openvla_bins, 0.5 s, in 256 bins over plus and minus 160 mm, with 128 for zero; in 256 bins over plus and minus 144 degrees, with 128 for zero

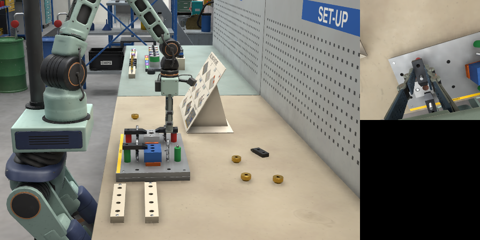R -39 19 1780, -1 96 29, 5 29 -95, 27. Base. Camera 630, 1 -96 -29

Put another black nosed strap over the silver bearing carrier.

128 132 129 128 128 128 30 128 128 128
